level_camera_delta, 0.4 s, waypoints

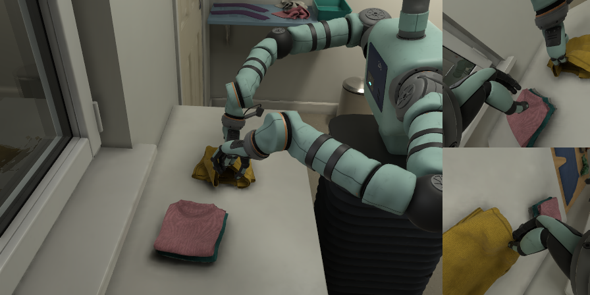R 19 664 876, -26 89 37, 1 38 -92, 0, tips 14 36 103, 18 48 105, 4 45 104. L 25 565 699, -13 99 7, 86 14 -49, 28, tips 12 -19 104, 17 -60 105, 3 -60 105. Base. Camera 1542, 1 58 82, 100 -1 0

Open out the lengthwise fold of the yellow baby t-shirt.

R507430613457504495500t501513494i499488495m500497498 L500500500500500500501t500500500i500499500m500500500 B500500500
